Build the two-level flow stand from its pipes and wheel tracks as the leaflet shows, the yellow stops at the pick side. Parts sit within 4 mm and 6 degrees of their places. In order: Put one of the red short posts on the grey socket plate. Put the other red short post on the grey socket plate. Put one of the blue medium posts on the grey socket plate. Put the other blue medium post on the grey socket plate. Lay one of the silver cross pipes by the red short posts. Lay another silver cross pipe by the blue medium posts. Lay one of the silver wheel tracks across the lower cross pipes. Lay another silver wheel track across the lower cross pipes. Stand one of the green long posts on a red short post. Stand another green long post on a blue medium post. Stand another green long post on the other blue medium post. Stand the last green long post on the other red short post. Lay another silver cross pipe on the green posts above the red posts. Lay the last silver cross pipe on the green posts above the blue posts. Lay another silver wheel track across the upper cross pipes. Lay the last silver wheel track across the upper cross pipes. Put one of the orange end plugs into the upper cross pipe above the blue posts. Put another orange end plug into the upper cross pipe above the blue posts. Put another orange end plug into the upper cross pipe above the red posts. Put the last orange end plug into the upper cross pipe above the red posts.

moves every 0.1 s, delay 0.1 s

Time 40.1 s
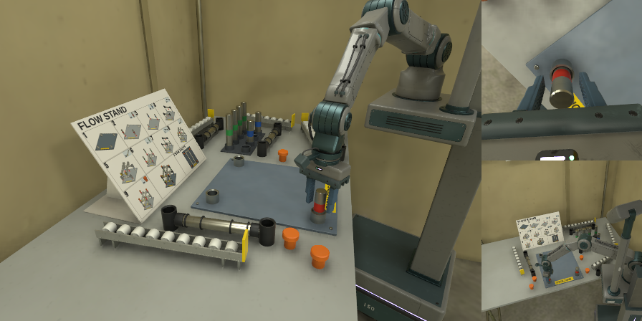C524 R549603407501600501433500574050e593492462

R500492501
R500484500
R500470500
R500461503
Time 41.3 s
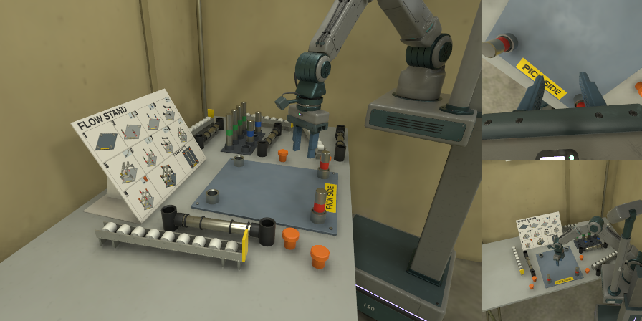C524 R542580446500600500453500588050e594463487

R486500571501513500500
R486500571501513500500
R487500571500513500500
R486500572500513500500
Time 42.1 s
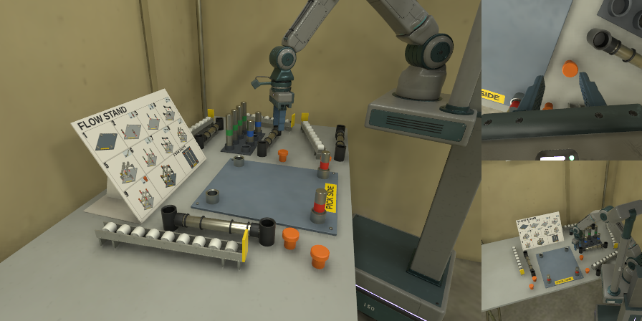C524 R531581502500600500488500599050e590458515

R487500572500513500500
R487500572500514500500
R486500571500513500500
R486500571500513500500
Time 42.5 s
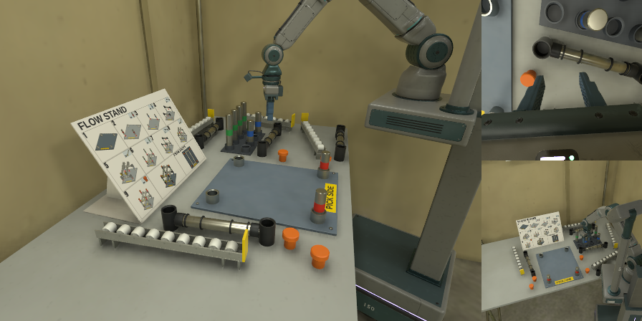C524 R526581531501600500506500600050e589460530

R486500571500513501500
R487500570501513501500
R488500564501512500500
R490501554500510500500
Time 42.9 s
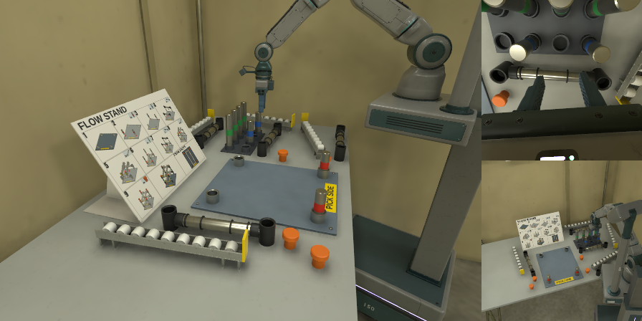C524 R521581559500600500524500597050e587466543

R492501539500507500500
R495500525500504501500
R498499511
R499499503500501500500
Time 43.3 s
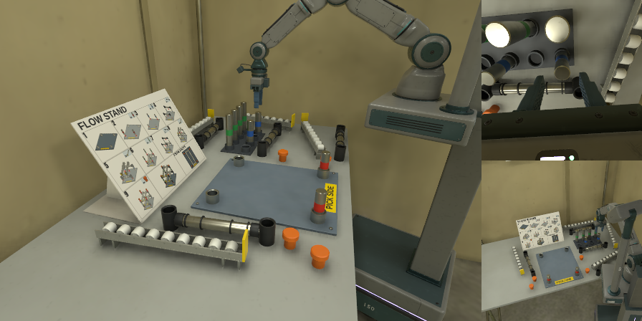C524 R519581570500600500531500595050e587470549

hold
hold
hold
R502504499
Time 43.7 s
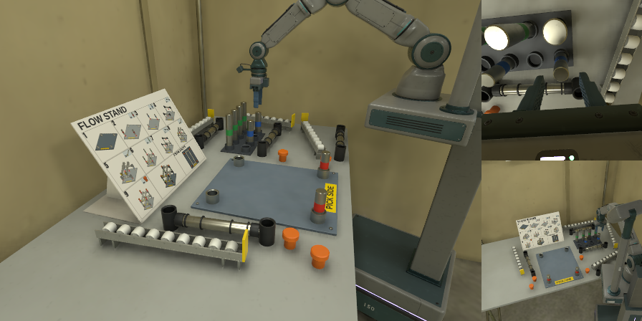C524 R519581570500600500531500595050e586470549

R502510498
R502520498
R501528499
R501531500
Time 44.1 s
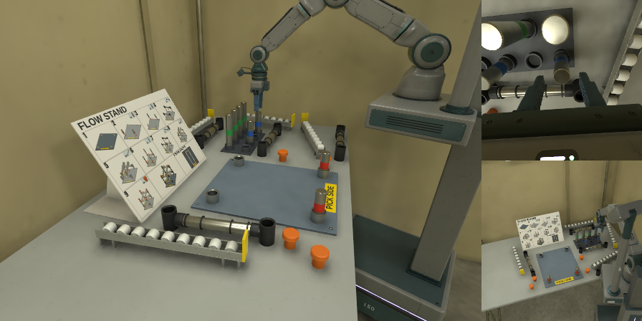C524 R520588569500600500531500595050e585474549

R500529500
R500521500500500500500
R500514500
R500506500
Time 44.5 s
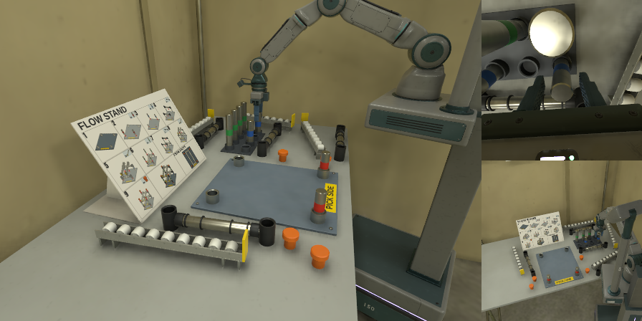C524 R520597570501600499531500595050e582479550

hold
hold
R500499500500500500460
R500499500500500500460
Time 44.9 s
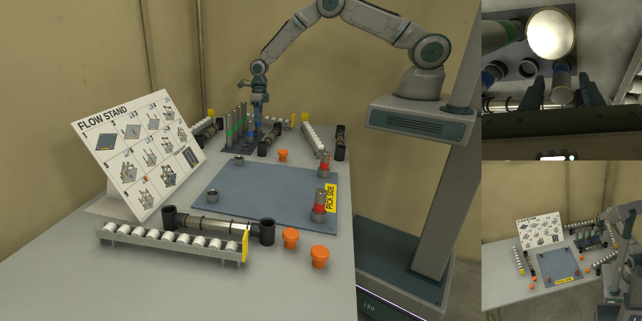C524 R520598569501600499531500595049e582480550

R500500500500500500460
R500500500500500500490
R500500500500500500490
R500500500500500500490
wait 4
R500494500
R500486500
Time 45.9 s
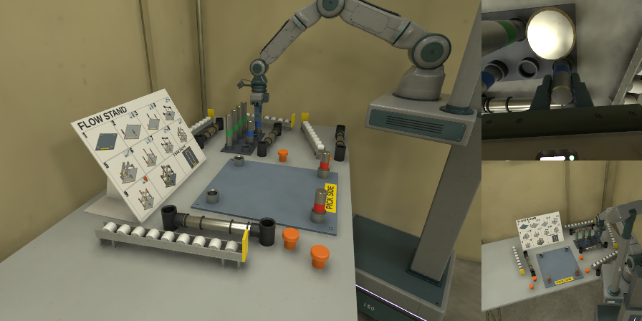C524 R520598569501600500531500595027e582479550

R500470500
R501457500
R500444500
R500438500
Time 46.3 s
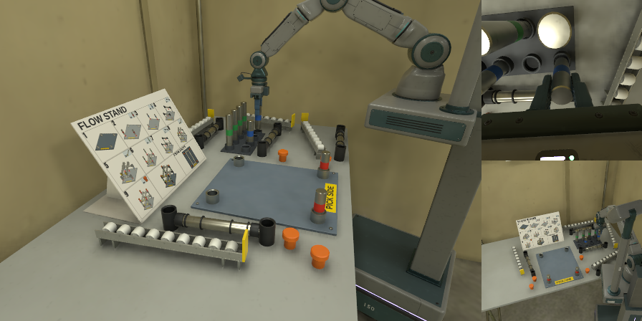C524 R520585569501600500531500595027e587470548

R500440500
R500449500
R500464500
R500477500
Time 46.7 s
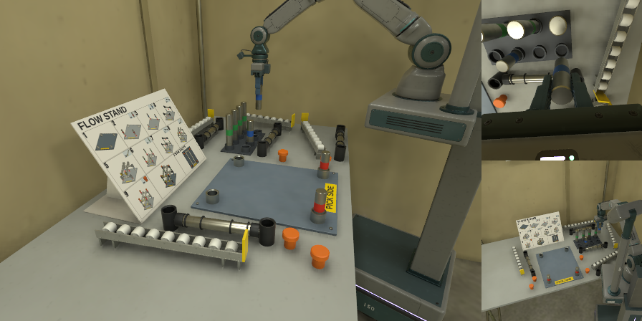C524 R520563569500600500531500595027e593460546

R501490500
hold
R500500500
hold
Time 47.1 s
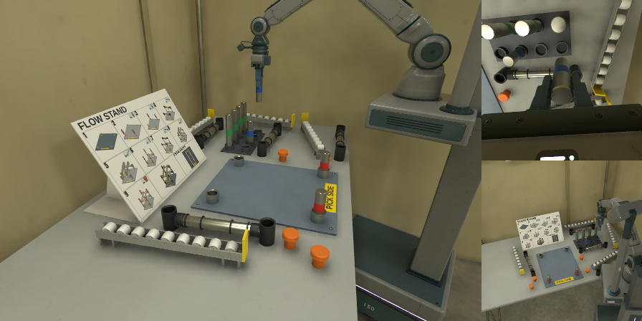C524 R520559569501600500531500595027e594459546

hold
B499500503
B495500513
B489500529
B483499546
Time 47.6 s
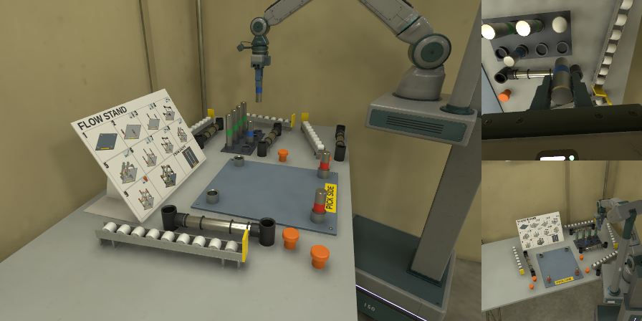C524 R519559566501600499530500596027e594459542

R500499497 B478499560
R500499498 B474498569
B472498575
R501499499 B470498579
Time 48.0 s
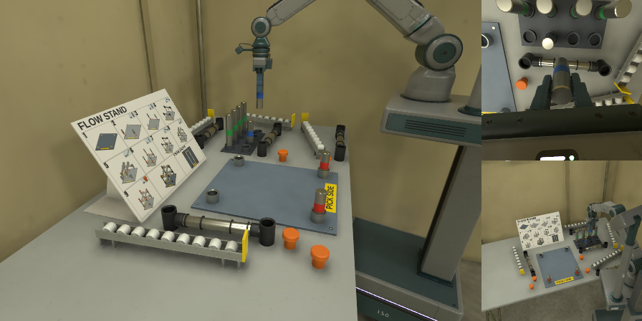C524 R520559534501600500513500599027e598459521

B470498579
B471498576
B474498570
B477498559
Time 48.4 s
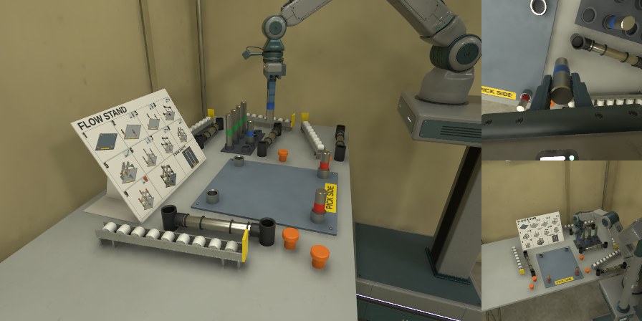C524 R528559493501600500491500600027e607459498

B482499546
R500499502 B488499530
R499500503 B494500515
R498500503 B502500505
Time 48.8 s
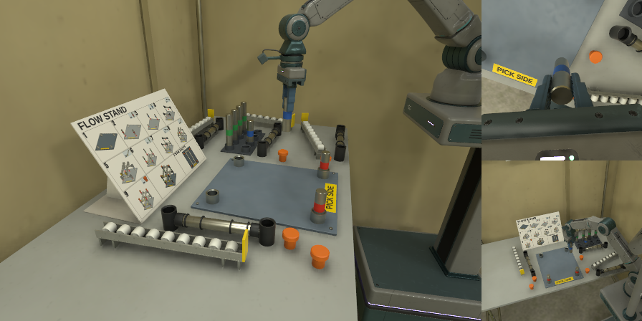C524 R537558472501600500480500598027e613459488

R499500502 B513500503
B526500506
B538500511
B549500514
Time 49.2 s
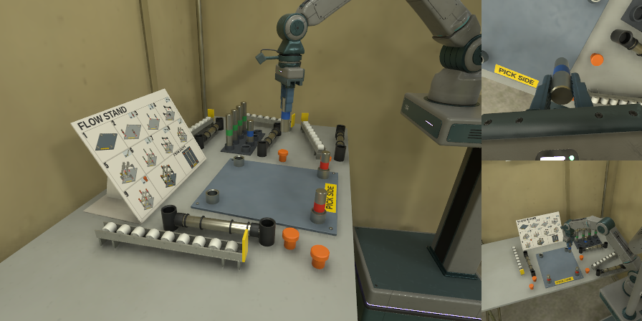C524 R531558472501600500479500598027e605459489

B558501517
B565501518
B569501519
B571501518
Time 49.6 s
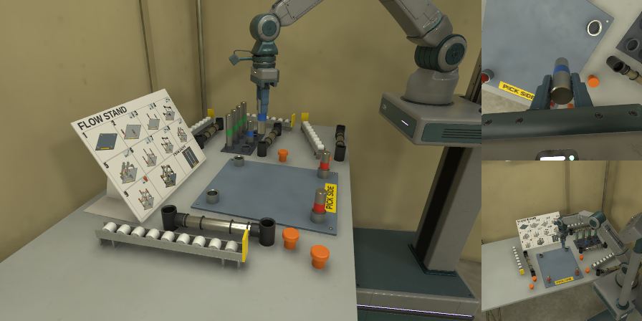C524 R509559467501600500474500597027e581459488

B571501519
B568501518
B562501516
B555501514
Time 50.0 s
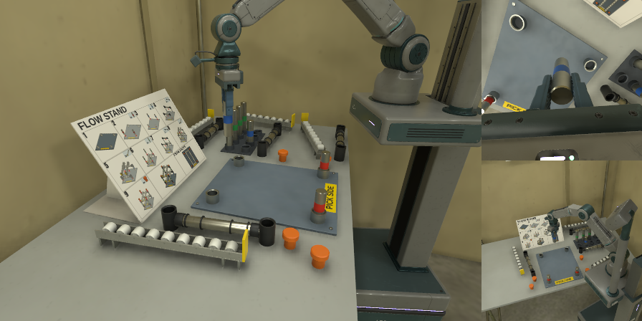C524 R483559462501600500470500595027e554459486

B546501511
B535500508
B522500505
hold
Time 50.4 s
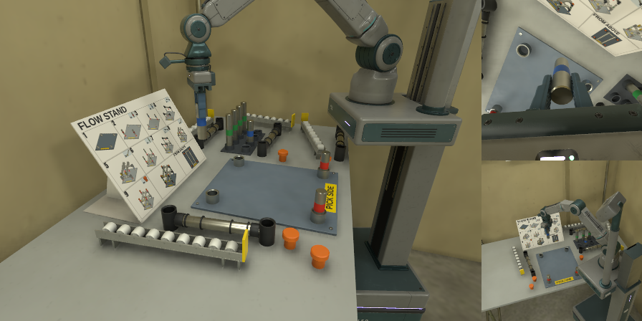C524 R467559458501600500467500594027e540459484

hold
hold
hold
hold
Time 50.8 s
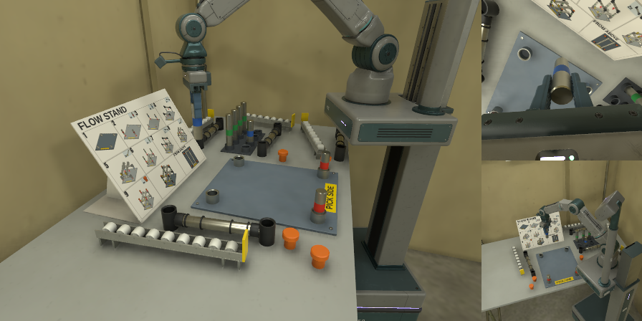C524 R467559457501600500466500594027e540459484

hold
hold
hold
hold
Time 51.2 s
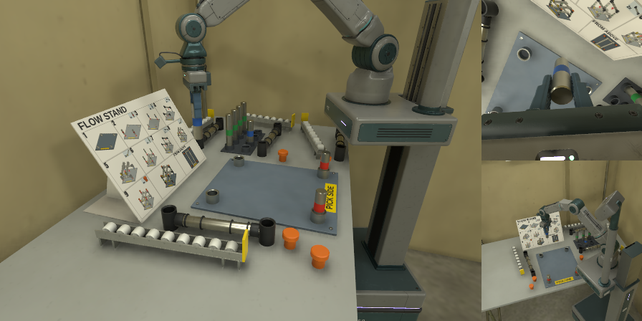C524 R466559457501600500466500594027e539459484

R502503495500499500500
R505508489
R509516478500497500500
R512523468500495500500
R516532459500494501500
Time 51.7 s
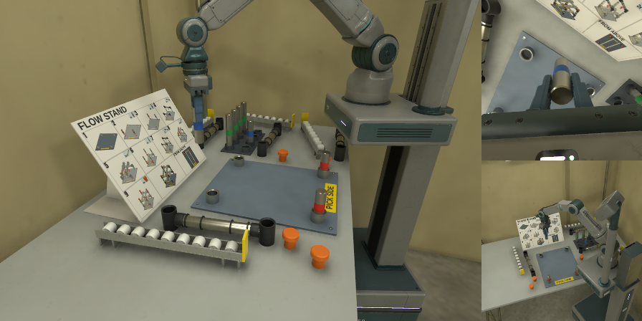C524 R469563452501600500464500593027e539461480

R518537454500494501500
R517537457500494501500
R514533465500495500500
R509526478499497500500
